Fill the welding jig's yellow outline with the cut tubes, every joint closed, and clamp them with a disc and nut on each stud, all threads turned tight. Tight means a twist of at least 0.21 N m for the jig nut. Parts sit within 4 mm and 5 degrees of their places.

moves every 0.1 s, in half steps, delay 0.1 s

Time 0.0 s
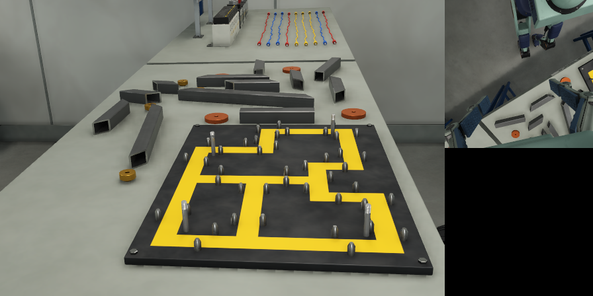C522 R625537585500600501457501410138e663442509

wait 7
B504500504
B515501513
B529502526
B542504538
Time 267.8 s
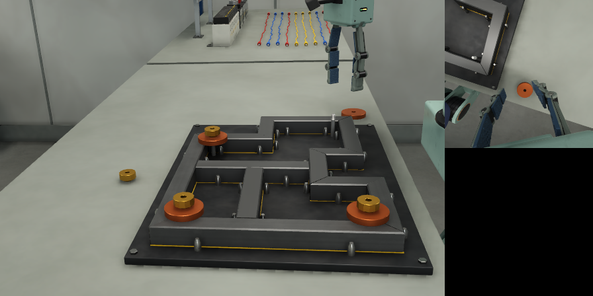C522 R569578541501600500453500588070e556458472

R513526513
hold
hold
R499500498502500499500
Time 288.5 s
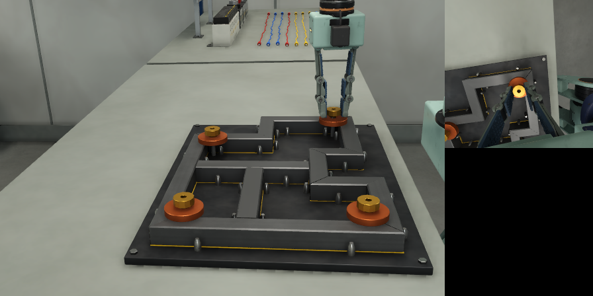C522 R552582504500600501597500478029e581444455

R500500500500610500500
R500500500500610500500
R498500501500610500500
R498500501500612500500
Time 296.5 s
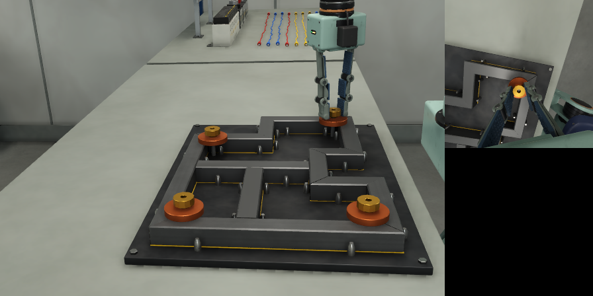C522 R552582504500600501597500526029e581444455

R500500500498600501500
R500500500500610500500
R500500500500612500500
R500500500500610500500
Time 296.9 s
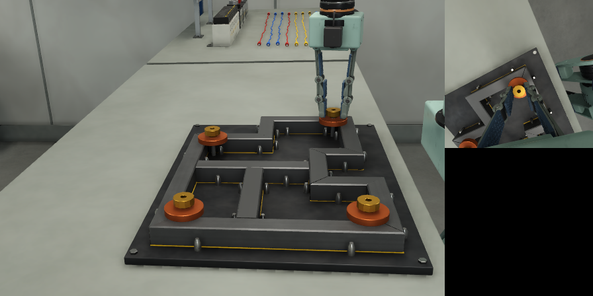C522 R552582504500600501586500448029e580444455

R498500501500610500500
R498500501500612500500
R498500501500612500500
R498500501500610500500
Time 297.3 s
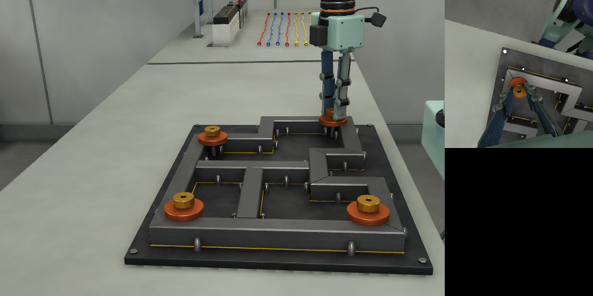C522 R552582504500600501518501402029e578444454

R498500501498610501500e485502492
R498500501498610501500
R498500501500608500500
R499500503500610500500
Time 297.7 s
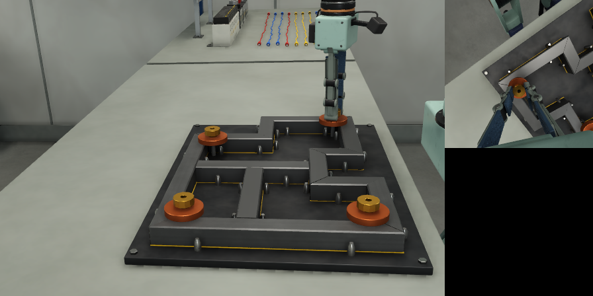C522 R552582504500600501439500421029e576445452

R499500503500612500500
R499500503500610500500
R499500503500610500500
R499500503498610501500
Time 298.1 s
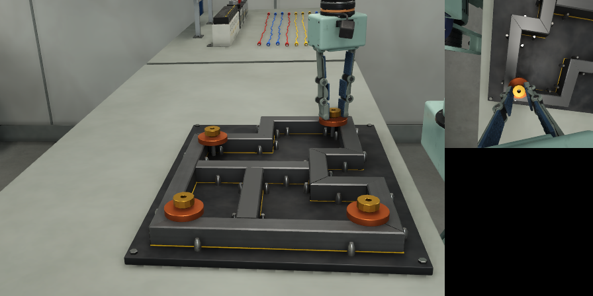C522 R552582504500600501400500493029e573445450

R499500503498612501500e476506487
R499500503500610500500
R499500503501610497500
R499500503499610498500
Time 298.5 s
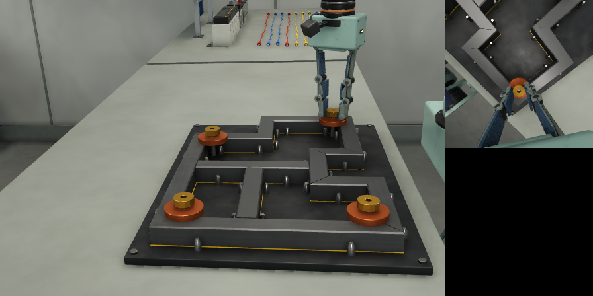C522 R552582504500600501428499570029e568446447

R501500502499612498500
R501500502499610498500
R501500502499610498500
R501500502499612498500e447522475
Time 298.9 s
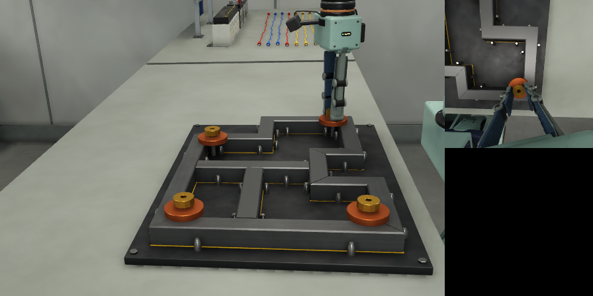C522 R552582505500600500505500600029e561449444

R501500502499612498500
R500500500499610498500
R500500500497608499500
R500500500497608499500
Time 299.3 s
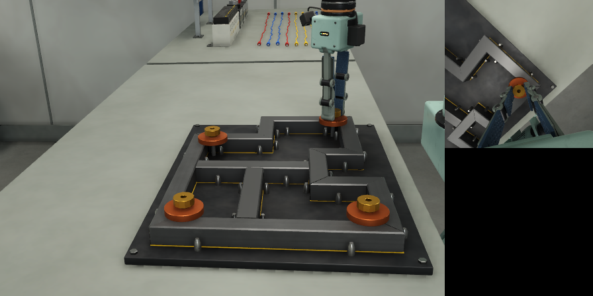C522 R553582505499600501578500562029e549455438

R500500500497610499500
R500500500499612498500
R500500500499584498500
R500500500499538498500
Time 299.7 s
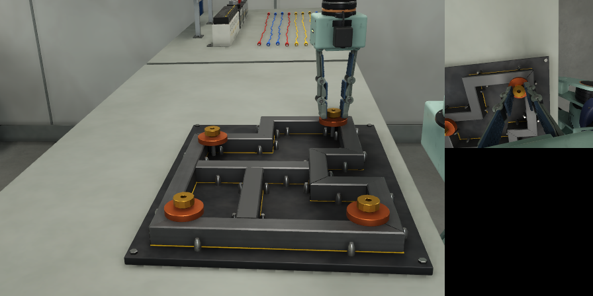C522 R553582505499600501599501490029e537464433

hold
hold
R500500500500500500510
hold
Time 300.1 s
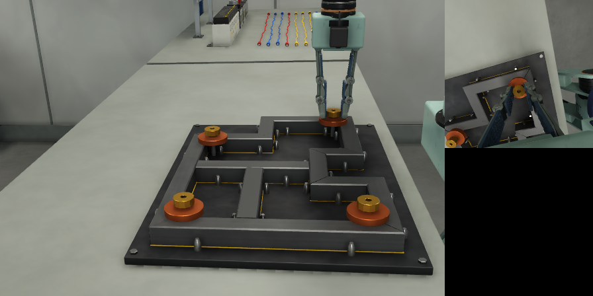C522 R553582505500600501599500486029e536464432

hold
hold
R500500500500492500500e493506499
R500500500500452500500e495504498
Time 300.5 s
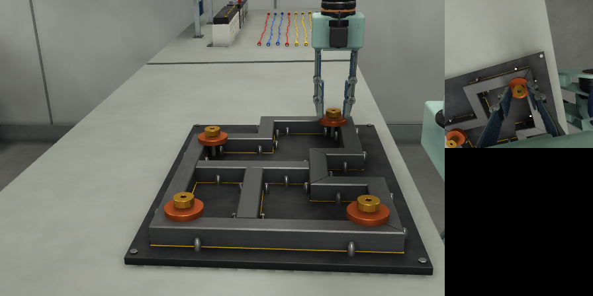C522 R553582505500600501599500488039e535465432

R500500500500410500500
R500500500501394502500
R500500500503390501500
R501500497503388501500e567452527
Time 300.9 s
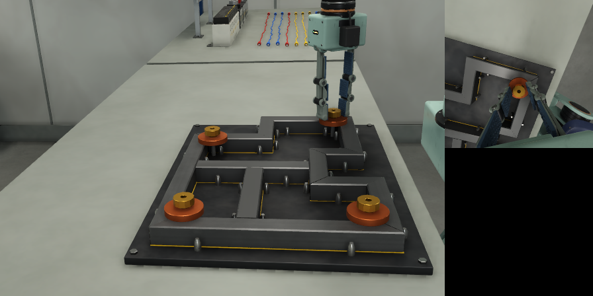C522 R553582505500600501581500559039e543458436

R499500498501388502500
R501500502501390502500
R498500501503392501500
R500500500503390501500
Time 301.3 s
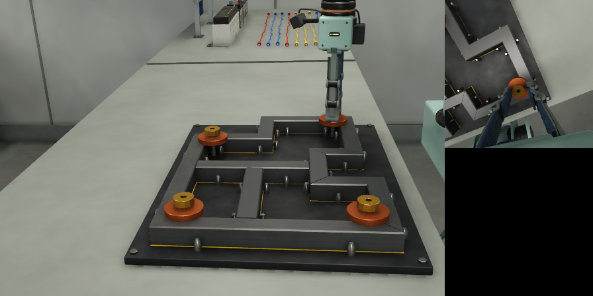C522 R552582505500600500509500600039e557450442

R500500500502390499500
R500500500500392500500
R500500500501390502500
R501500502501390502500
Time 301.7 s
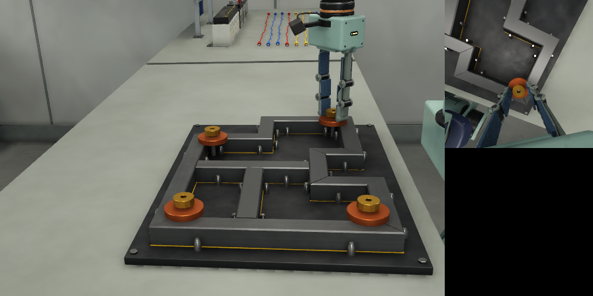C522 R552582505500600500431499573039e566447447

R500498500502390499500
R500498500502392499500
R500500500500390500500
R500500500501390502500
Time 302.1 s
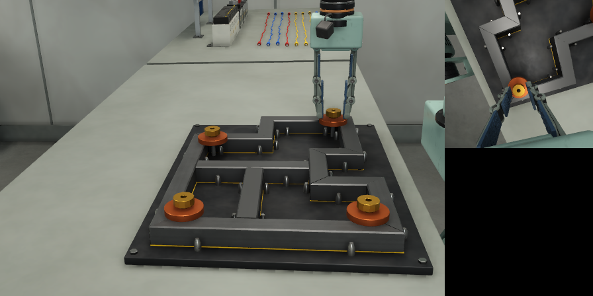C522 R552582505500600501400500497039e571445450

R500500500501392502500
R502500499500390500500
R500500500500390500500
R498500501500390500500
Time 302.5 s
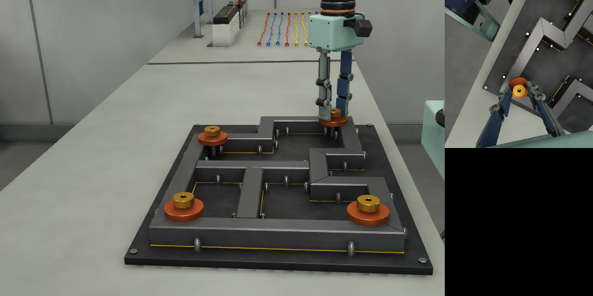C522 R552582505500600500435500424039e575445452

R500500500502388499500
R500500500502390499500
R500500500500390500500
R500500500500390500500
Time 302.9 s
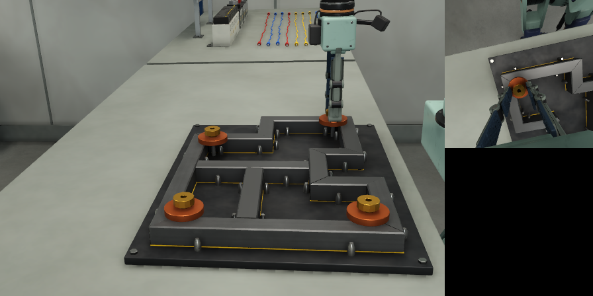C522 R552582504500600501514501401039e577445453

R500500500500388500500
R500500500500390500500
R500500500500390500500
R500500500500390500500
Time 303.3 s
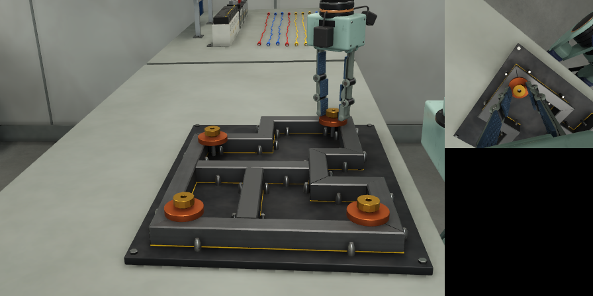C522 R552582504500600500584500445039e579444455

R500500500501390502500
R500500500501390502500
R502500499500396500500
R500500500500438500500
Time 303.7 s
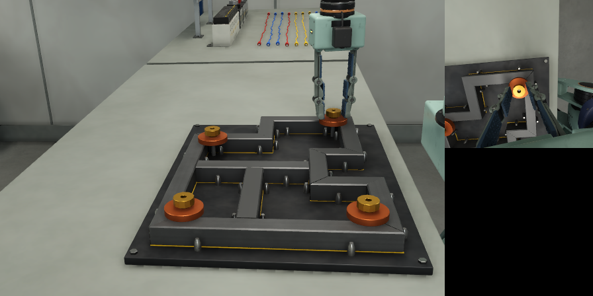C522 R552582504500600501597500523039e581444455

R498500501500478500461
R500500500
R500500500500500500500
hold
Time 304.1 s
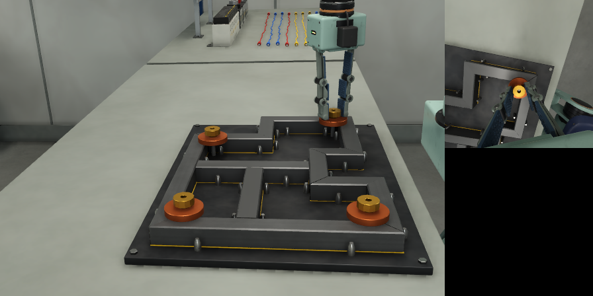C522 R552582504500600500594500533029e581444456

hold
hold
R500500500500508500500
R500500500500550500500
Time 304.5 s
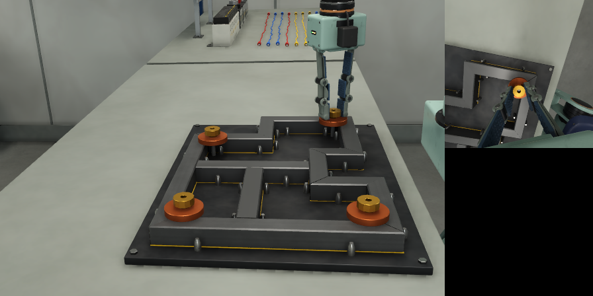C522 R552582504500600501595500531028e581444456

R500500500500592500500
R500500500500612500500
R500500500500616500500
R500500500500618500500
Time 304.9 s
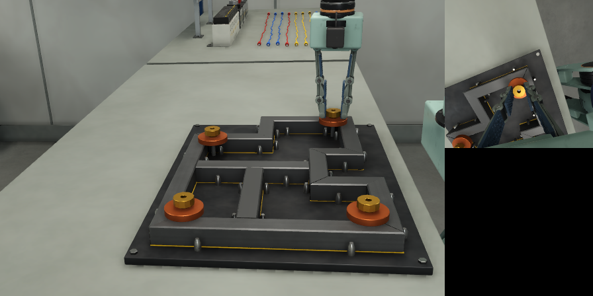C522 R552582504500600501590501456028e580444455

R498500501498618501500
R498500501498614501500
R498500501500616500500
R498500501500616500500e484504490
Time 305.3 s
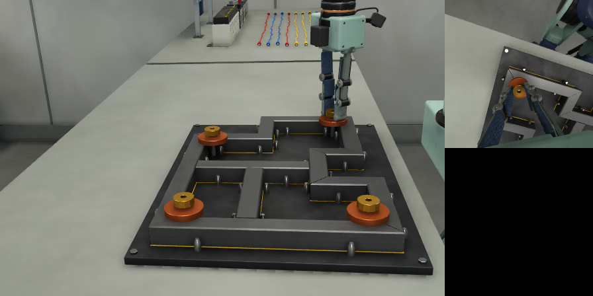C522 R552582504500600501522501402028e578444454

R498500501500616500500
R498500501498616501500
R497500504498616501500
R497500504498614501500
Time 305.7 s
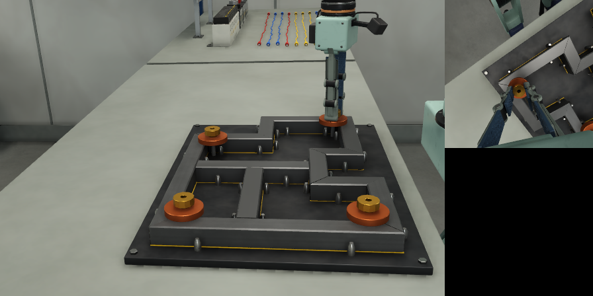C522 R552582504500600501438500421028e575445452

R497500504500614500500
R499500503500618500500
R499500503498616501500
R499500503498616501500
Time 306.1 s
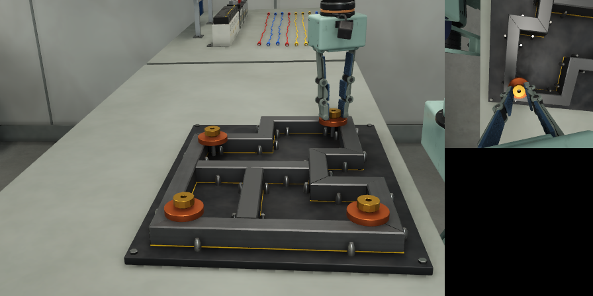C522 R552582504500600500400500497028e572445450

R499500503500616500500e472506485
R499500503500618500500
R499502503499616498500
R499502503499614498500
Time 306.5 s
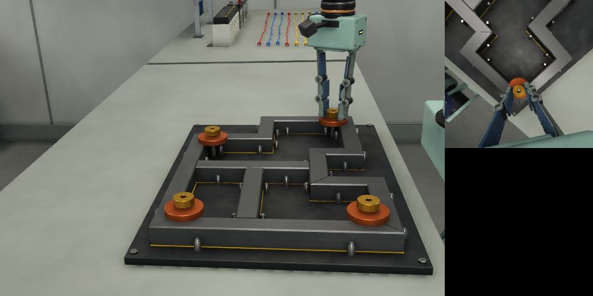C522 R552582504499600500434499575028e566447447

R501502502499616498500
R501502502499618498500e451520473
R501502502499616498500
R501502502497614499500
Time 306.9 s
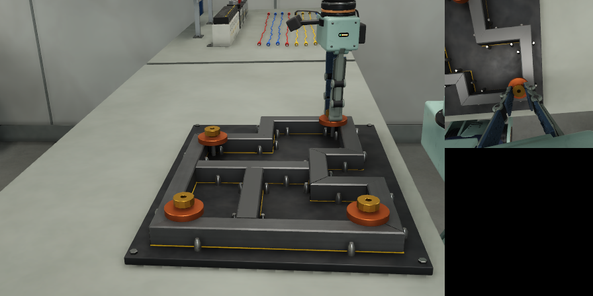C522 R552582505499600501516499599028e557450442

R501502502497616499500
R500502500496616497500
R500502500496616497500
R500502500499620498500
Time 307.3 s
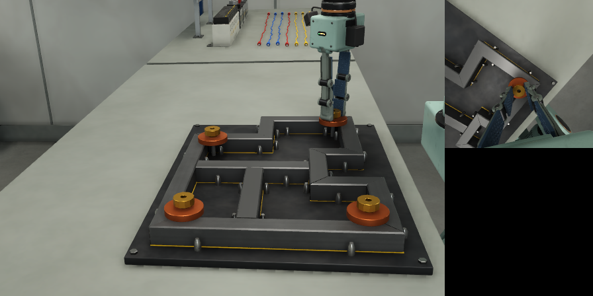C522 R553582505500600500586500551029e544458436

R502502499499610498500
R501502497499570498500
hold
hold
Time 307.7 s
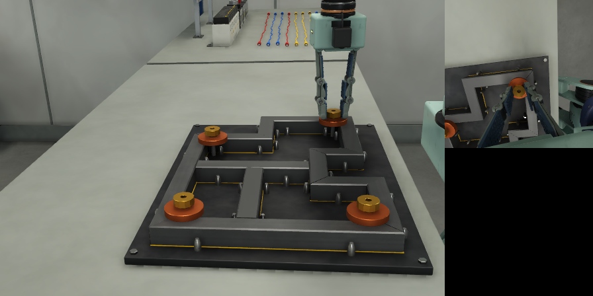C522 R553582505500600501600500500029e536465432

hold
R500502500498522501500
R500502500498540501500e470528493
R499502498500530500500
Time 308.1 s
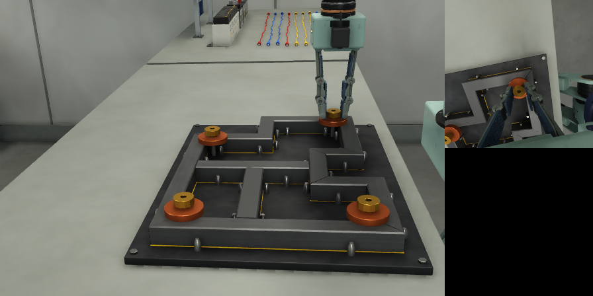C522 R553582505500600501599500485029e533467432

R499502498500510500500
hold
hold
R499502498500500500510
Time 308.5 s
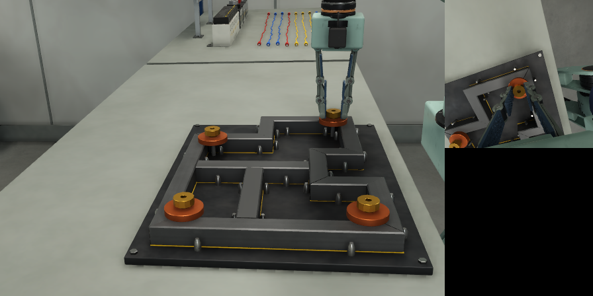C522 R553582505500600501598500481028e532469431

hold
hold
R500502500498500501500
R500488500e490510494
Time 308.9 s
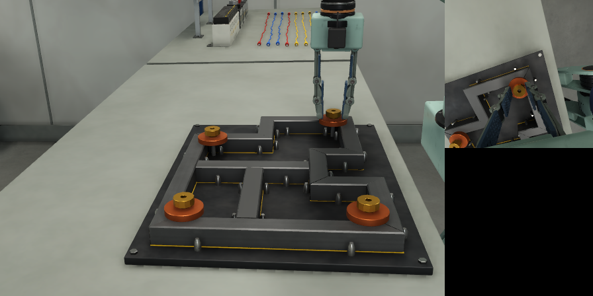C522 R553582505500600501598500481038e532469431

R501462502e479526477
R491434513500492500500e474532475
R475414535500478500500e491510491
R464404554502468499500e511486513
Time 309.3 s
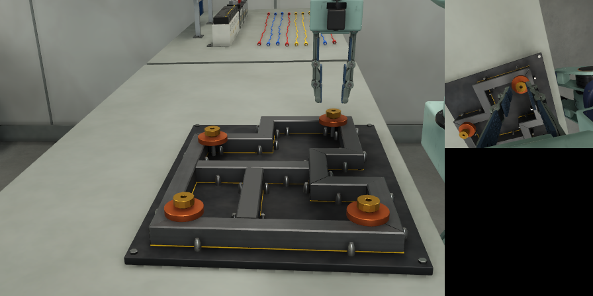C522 R550569508500600501599500488038e528473427

R462406562501464497500
R465422555499466498500
R472444543500472500500
R483466529501482502500
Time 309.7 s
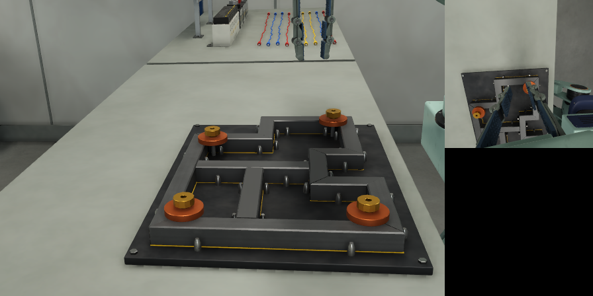C522 R542552520501600501599499513038e532469433

R493486513
hold
hold
hold
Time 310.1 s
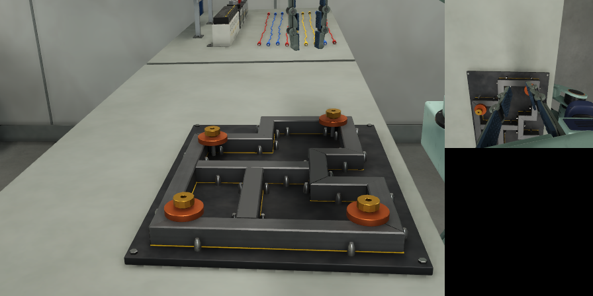C522 R541550522500600501599500516038e532468434

hold
hold
hold
hold
